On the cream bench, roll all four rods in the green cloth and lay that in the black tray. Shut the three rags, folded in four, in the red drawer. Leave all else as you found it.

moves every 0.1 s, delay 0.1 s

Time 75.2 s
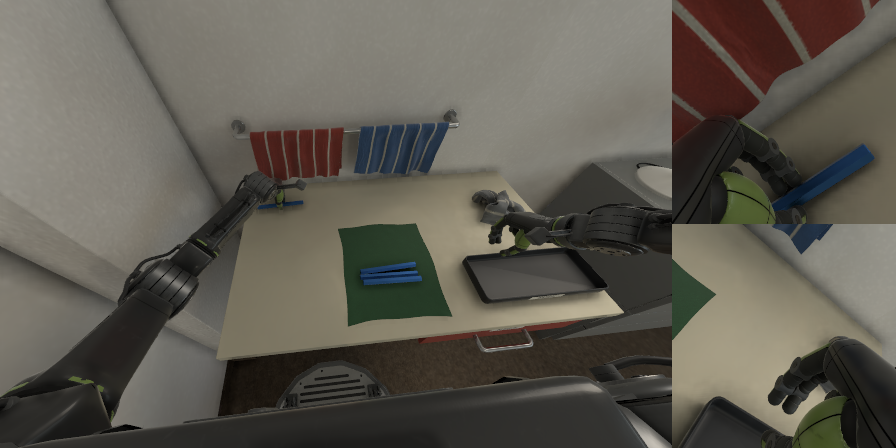C551 R606616329500600500490500600021t515529624i524565626m506565626r490540566l479539560e626515254 L454638389499599511515511402014t515470625i524441626m507441625r490460566l479461560e423594291 E494550

Lm500505500
Lt500493498i499504499m500501499
Lt501488497i499506498m499502498r500500498l500500498
Lt501484496i499508498m499504497r500500497
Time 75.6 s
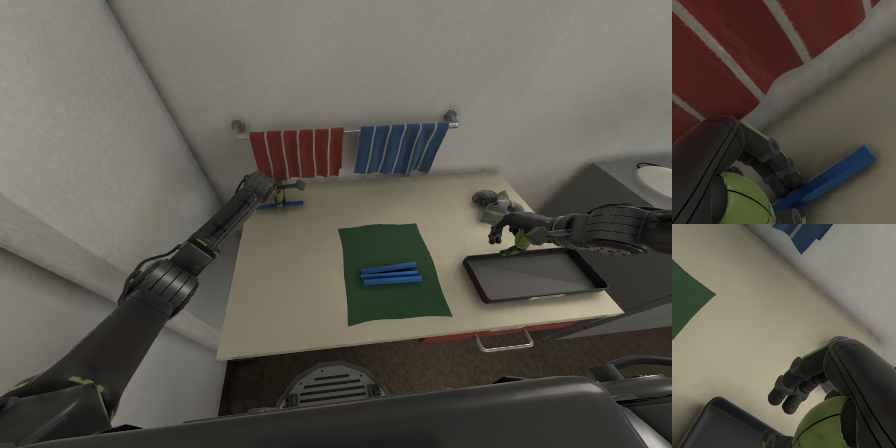C551 R606616329500600500490500600021t515529624i524565626m506565626r490540566l479539560e626515253 L454638389499599511515511402013t515471625i524443626m507443626r490460566l479461560e423594291 E494550

Lt501486497l501500497
L499503499r500500497
Lr500500497l501499497
hold
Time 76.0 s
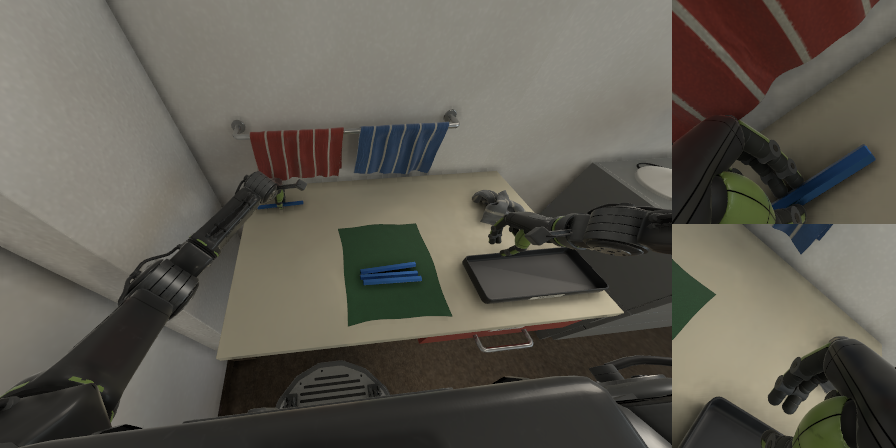C551 R606616329500600500490500600021t515529624i524565626m506565626r490540566l479539560e626515254 L454639389499599511515511402011t515469625i524443626m506443625r490460562l479461557e423594291 E494550

Lr500500497l500500498
Lr500500497l500500498
hold
L498502499r500499498l500499498
L498501498
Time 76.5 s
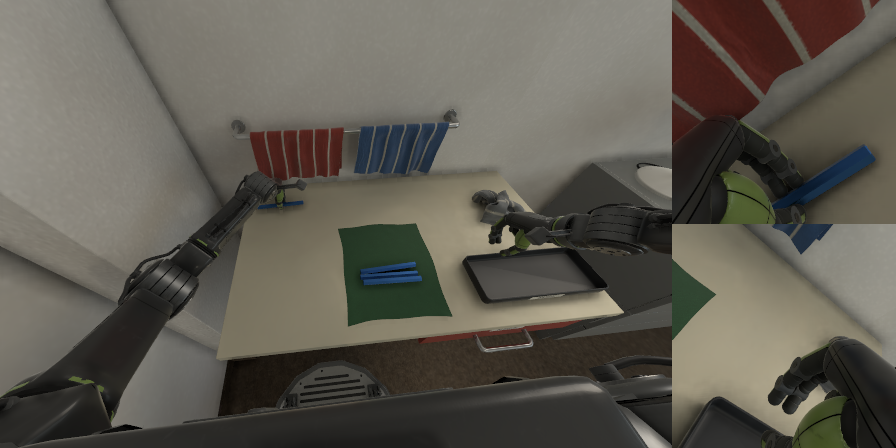C551 R606616329500600500490500600021t515529624i524565626m506565626r490540566l479539560e626515254 L454638389499599511515511402011t515469625i524443626m506443625r491460558l479460553e423594291 E494550

L499499498
L499496497t501487496r499499499l500499499
L500493495
L501491494
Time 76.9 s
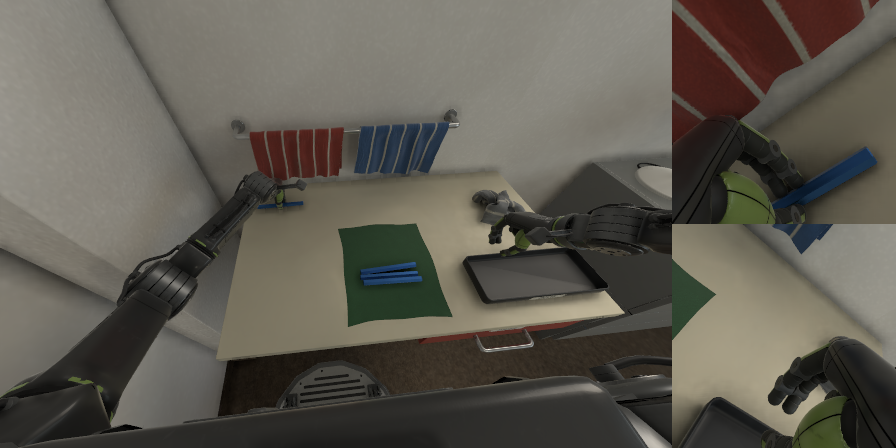C551 R606616329500600500491500600021t515529624i524565626m506565626r490540566l479539560e626515253 L454638388499599511515511402011t515469625i524443626m506443625r490459557l479459552e423594290 E494550

L503491493r500499499
L504493493
L505495493
L506496493
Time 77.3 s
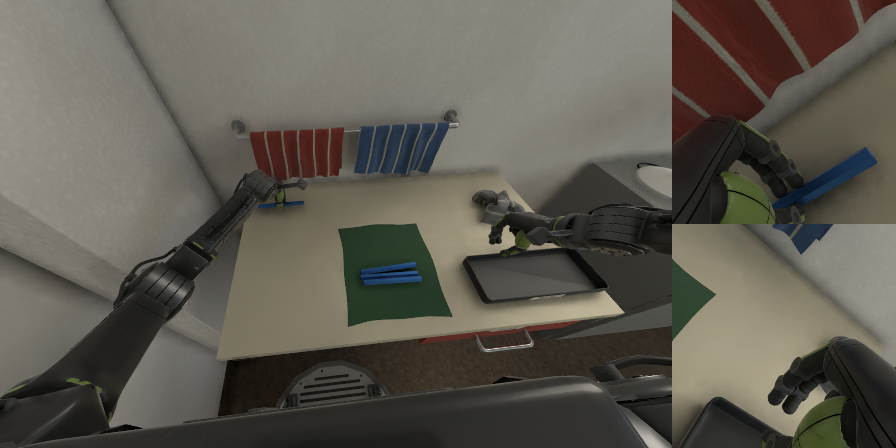C551 R606616329500600500490500600021t515529624i524565626m506565626r490540566l479539560e626515253 L456635386499599511515511402011t515469625i524443626m506443625r490458556l478459551e421595289 E494550

L506497493
L506497493
L504498495
L503498497
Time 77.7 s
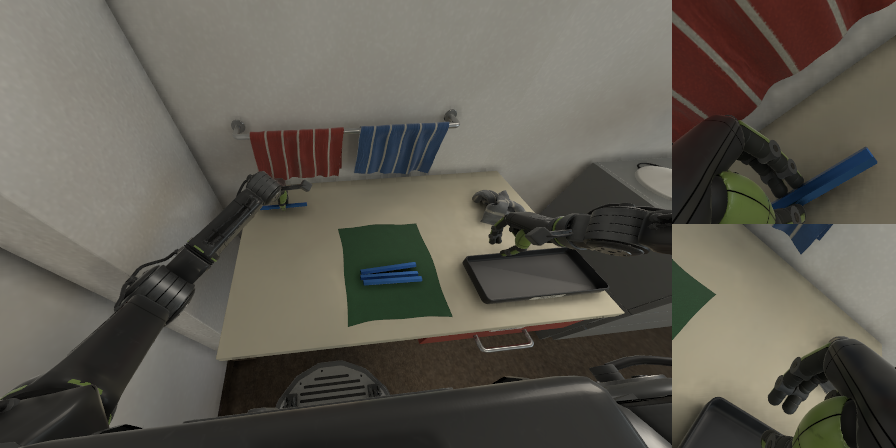C551 R606616329500600500490500600021t515529624i524565626m506565626r490540566l479539560e626515253 L458634383499599511515511402011t515469625i524443626m506443625r490458556l478459551e421596288 E494550

L502499497
hold
hold
hold
L505497497
